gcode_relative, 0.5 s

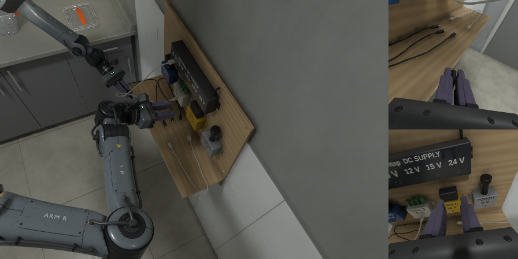R 567 -80 299, 92 0 -39, 0 -100 0, 28. L 509 223 57, 37 -80 -47, -91 -42 0, 10. Base. Camera 341 -545 1055, 31 41 -86, 89 -45 10

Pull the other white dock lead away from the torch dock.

T1 G91 G1 X-14.8 Y-91.2 Z-72.4 A0.0 B1.4 C0.2 S27.9
T2 G91 G1 X0.0 Y0.0 Z0.0 A0.0 B0.0 C0.0 S0.0
